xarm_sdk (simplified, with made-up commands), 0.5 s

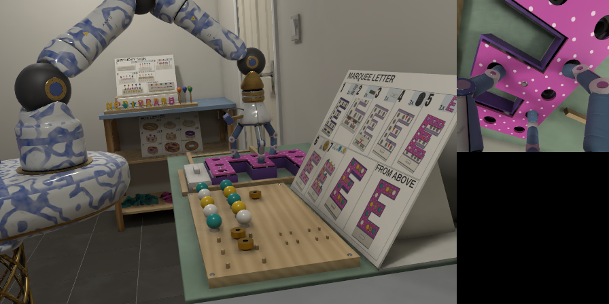R 563 -63 28, 0 0 -100, 41 91 0, 91, tips 0 -51 147, 48 27 147, -48 27 147. Base. Camera -128 -1035 304, 51 83 -21, 84 -54 -7
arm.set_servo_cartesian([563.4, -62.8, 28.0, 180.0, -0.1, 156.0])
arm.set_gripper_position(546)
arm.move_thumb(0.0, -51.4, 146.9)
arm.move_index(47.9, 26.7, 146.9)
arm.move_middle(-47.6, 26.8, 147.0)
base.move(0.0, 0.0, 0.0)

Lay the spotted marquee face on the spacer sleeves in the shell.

arm.set_servo_cartesian([555.2, -74.1, 42.8, 180.0, 0.0, 155.1])
arm.set_gripper_position(555)
arm.move_thumb(0.0, -46.8, 146.4)
arm.move_index(49.4, 29.1, 147.1)
arm.move_middle(-49.6, 28.5, 147.3)
